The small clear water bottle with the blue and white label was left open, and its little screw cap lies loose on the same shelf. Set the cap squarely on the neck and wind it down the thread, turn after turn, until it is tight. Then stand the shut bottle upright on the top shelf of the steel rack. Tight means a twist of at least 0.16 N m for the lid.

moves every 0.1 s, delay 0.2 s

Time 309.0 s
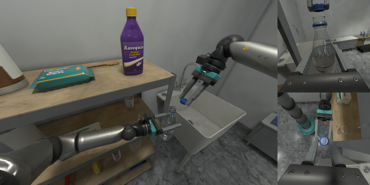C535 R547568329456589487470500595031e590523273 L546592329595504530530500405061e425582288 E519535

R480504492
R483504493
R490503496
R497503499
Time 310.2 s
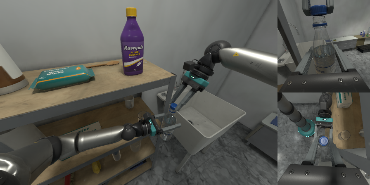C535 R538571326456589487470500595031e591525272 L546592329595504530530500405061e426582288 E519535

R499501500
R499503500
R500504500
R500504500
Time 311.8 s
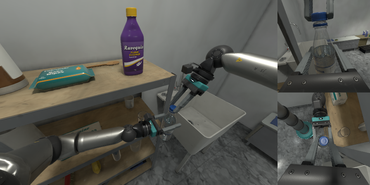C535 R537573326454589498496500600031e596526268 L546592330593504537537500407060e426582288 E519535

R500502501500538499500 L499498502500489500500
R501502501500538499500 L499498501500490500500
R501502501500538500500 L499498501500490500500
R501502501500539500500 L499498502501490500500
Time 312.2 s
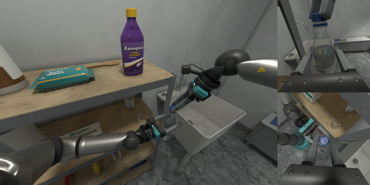C535 R537574326460589523550500586031e602523259 L546593331586504551551500414060e428584287 E519535

R501502500500539499500 L499498501501490500500
R501502500500539499500 L498498501500489500500
R501503501499539500500e488486512 L499498502500489501500
R501503501499539500500 L499499502500490501500
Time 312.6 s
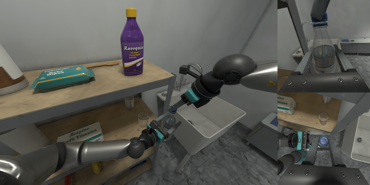C535 R538574326479589542589500545031e602517259 L545593332577503564564500423060e431588284 E519535

R501503500500538499500 L499498502501490500500
R501502500500538499500 L499497501501490501500
R501502500500538500500 L499497501501490501500
R501502500500539500500e469492524 L499497501501490501500
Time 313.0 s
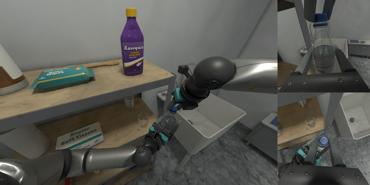C535 R538574327505589546599500489031e594512267 L544593333566503575575499434060e437592281 E519535

R500503500499539500500 L499497501501490501500
R500502500500539500500 L499497501501490501500
R500502500500539500500 L500497501501490501500
R500502499500538500500 L500497501501490501500e519506494
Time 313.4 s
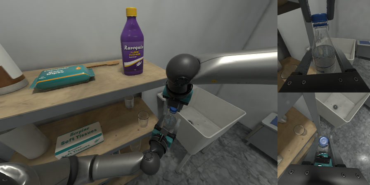C535 R539573327532589534572500431031e581509276 L543592334552504586586499448060e443596277 E519535

R499502499500538500500 L499497500501490501500
R498502499500538500500 L499497500501490501500
R498503499500538500500e471496510 L500497500501490501500
R498502499501538501500e471488506 L500497500501490501500
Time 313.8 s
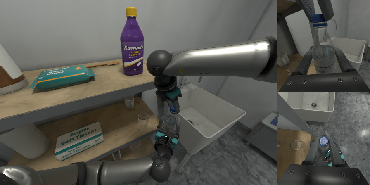C535 R539573326545588513530499405031e569511283 L542593334539504592592499461060e451599273 E519535

R497502499501538501500e473489504 L499496500501490501500
R497502500501535501500e476494504 L500496499501491501500
R497501500501531501500e479495503 L500496499501492501500
R497502500501525501500 L500496499501493501500
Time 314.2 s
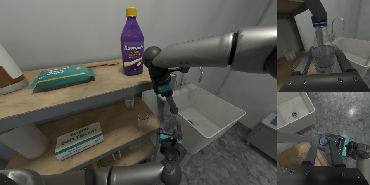C535 R540574326546588488476499403031e558506285 L541593335525504597597499475060e458600270 E519535

R497501500501519501504 L500496499501494501500
R498502500500510501500
hold
hold
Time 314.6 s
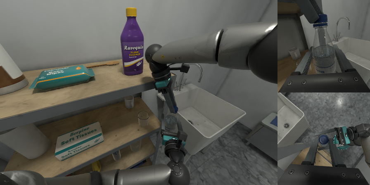C535 R539574326540589477451500413031e553507286 L540592335518504598598500482060e463601268 E519535

R498502499500501500500
hold
hold
R498502499500502501490 L499498500500496501500
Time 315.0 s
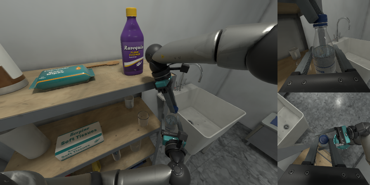C535 R539574326541588477450501413031e553507286 L540592335518504598598499482060e463601268 E519535

R499502499500503501500 L499498500500493501500
R499503499500504501500 L498498500500490501500
R498503499500505501500 L497498501500489500500
R498502500500505501500 L497497501500490500500
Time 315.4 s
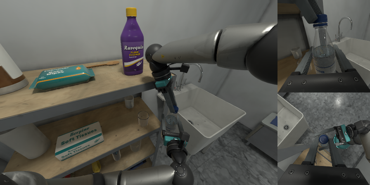C535 R539574326540588476448501415031e553507286 L540592335511504599599500489060e467601267 E519535

L498497500500492500500
R499503499
R499503498499502501500
hold
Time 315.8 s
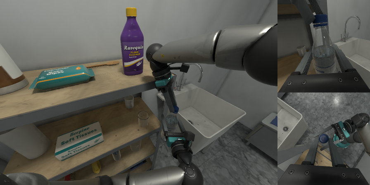C535 R539573326539588475445501416031e553508286 L539592335502504600600500498060e472600265 E519535

L499498500
R499503499500501501524
hold
R499502499
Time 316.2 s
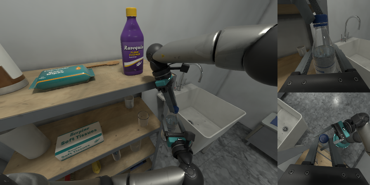C535 R539574326539589475445501417033e553508286 L539592335502503600600500498060e472600265 E519535

hold
hold
hold
R499498500
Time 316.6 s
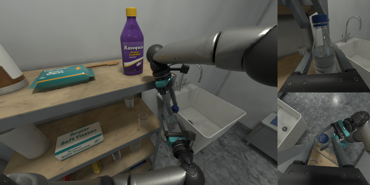C535 R539574326538589474444500417055e553508286 L539592335501503600600500499060e472600265 E519535

R496487503
R496477505 L499498500
R513479501500499500500e502483494 L498488500e499499505
R534487495500498500500e521480489 L496476500500501500500e498498507
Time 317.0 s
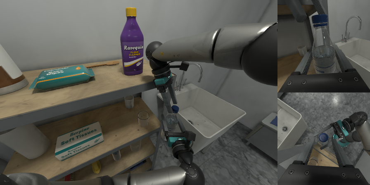C535 R538569327538589474444500417055e551506286 L539592335501504600600500499060e472600265 E519535

R548493491500498500500 L496464499e499498506
R550498489500498500500 L494458500500502500500e501498507
R548501489500498500500 L493454500e504497508
R545501490500497500500 L492453500501502500500e507496509
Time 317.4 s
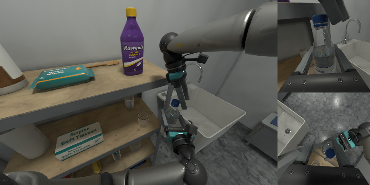C535 R555566324539589476446500416055e564500280 L537578335503504600600500497060e472600268 E519535

R537500492 L493452499501502500500e510494510
R526500494 L493454499500502500500e513492511
R513500497 L493453500e517491513
R504500499 L493453500500502500500e520489513
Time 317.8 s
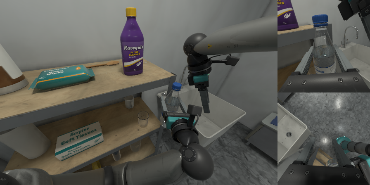C535 R571566320539589477449500414055e575498274 L533558334506504600600500494060e476597272 E519535

R500500500500499499500 L493453500500502500500e522486514
L492453500e523483518
L489454501e522478522
L486455502e521477522
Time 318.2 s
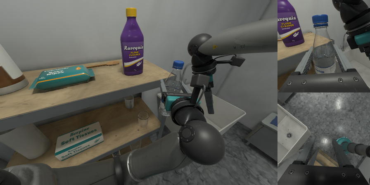C535 R572566320540589477449500414055e576498274 L530538334508504600600500492060e486591279 E519535

R500500500 L481457504501498500500e520475519
L475460506501495500500e518475518
L468466508500492499500e512476518
L463472510500489499500e506478519
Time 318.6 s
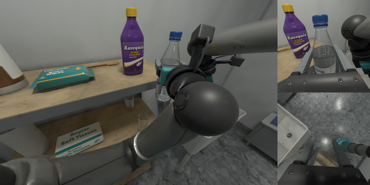C535 R572566320540589477449501414055e576498274 L522519336505503600600501495060e495580288 E519535

L458479513500487500500e499484518
L454485514500485500500
L452490514501484500500
L452494514501484500500e493501504
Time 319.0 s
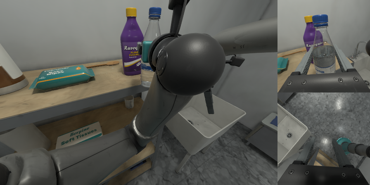C535 R572566320540589477449500414055e576498274 L504510341486504599599500514060e495572295 E519535

L452497515500483500500e496504500
L453500514500483500500
L453499514500483500500e490503505
L454500513500484500500e493503502
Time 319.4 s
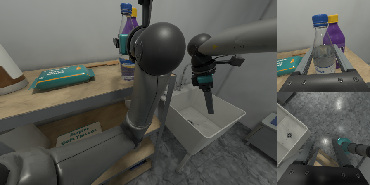C535 R572566320540589477449500414055e576498274 L483509348462503593593500538060e491573297 E519535

L463504510500486500500
L473507508500489500500
L484511505500494500500
L493514502500498500500
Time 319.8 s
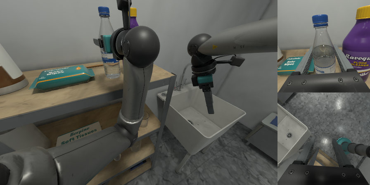C535 R572566320540589477449501414055e576498274 L465511353443504582582500557060e487575298 E519535

L498513500500499500500
L500509499
hold
hold
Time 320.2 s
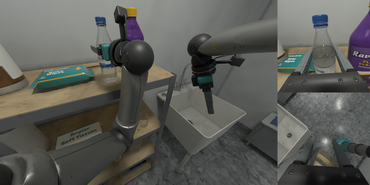C535 R572566320540589477449500414055e576498274 L464516353442503581581500558060e484580295 E519535

L500500500
hold
hold
L500501500
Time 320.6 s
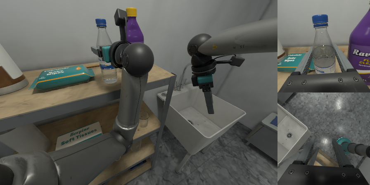C535 R572566320540589477449500414055e576498274 L464516353442503581581500558060e484580295 E519535

L500502500
L500503500
hold
hold
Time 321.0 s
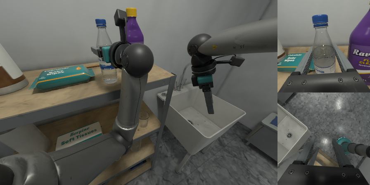C535 R572566320540589477449501414055e576498274 L464517353442503581581499558060e484580295 E519535

L500503501499500500520
hold
hold
hold
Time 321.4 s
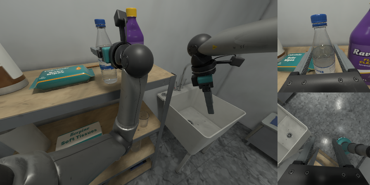C535 R572566320540589477449500414055e576498274 L464517353442503581581500558073e484581295 E519535

L502500498
L508500490
L515499479
L522498470
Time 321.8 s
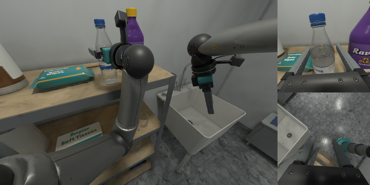C535 R572566320540589477449500414055e576498274 L466517351442504581581500558080e485581294 E519535

L526498464e519498490
L526499463e519497490
L524499466e515495494
L519498472e511494497
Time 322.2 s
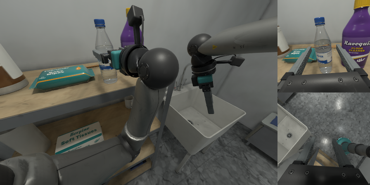C535 R572566320540589477449500414055e576498274 L476517337442503581581500558080e492580289 E519535

L514499480e507493502
L508500490e503496503
Le500498502
hold
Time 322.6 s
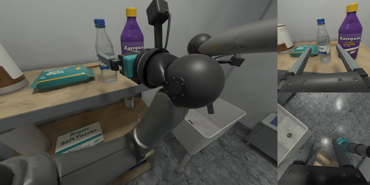C535 R572566320540589477449500414055e576498274 L482516328442503581581500558080e496578289 E519535

L500500500
hold
hold
hold
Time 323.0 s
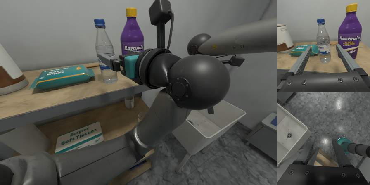C535 R572566320540589477449501414055e576498274 L482516328442504581581500558080e495578289 E519535

hold
hold
hold
hold
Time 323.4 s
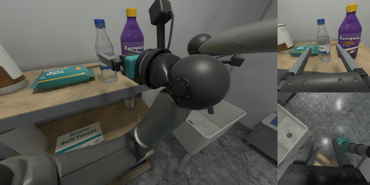C535 R572566320540589477449500414055e576498274 L482516328442504581581500558080e495578289 E519535

hold
hold
hold
hold
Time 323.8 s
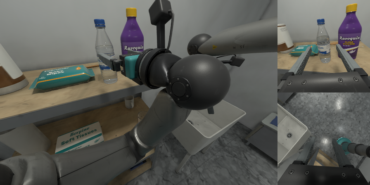C535 R572566320540589477449500414055e576498274 L482516328442504581581500558080e495578289 E519535

hold
hold
hold
hold
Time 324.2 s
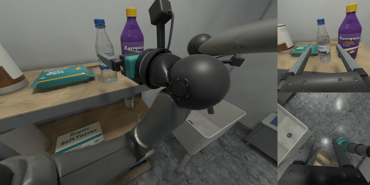C535 R572566320540589477449500414055e576498274 L482516328442504581581500558080e495578289 E519535

done
